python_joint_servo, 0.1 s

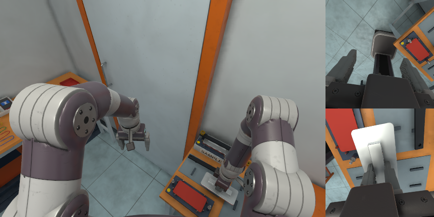R joints 12 35 26 122 6 -3 -76, 325 -247 126, 0 -1 -100, 84 -54 0, 22. L joints -9 6 22 109 0 43 9, 390 137 326, 0 0 -100, 0 -100 0, 94. Torso joints 876. Base. Camera 25 3 902, 72 4 -69, 5 -100 0
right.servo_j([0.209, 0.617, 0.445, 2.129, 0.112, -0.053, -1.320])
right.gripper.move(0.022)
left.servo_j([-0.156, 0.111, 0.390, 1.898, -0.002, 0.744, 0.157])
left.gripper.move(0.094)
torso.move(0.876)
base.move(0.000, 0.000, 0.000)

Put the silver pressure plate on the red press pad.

right.servo_j([0.008, 0.547, 0.546, 2.112, 0.030, -0.065, -1.038])
right.gripper.move(0.013)
left.servo_j([-0.154, 0.110, 0.390, 1.899, 0.000, 0.743, 0.154])
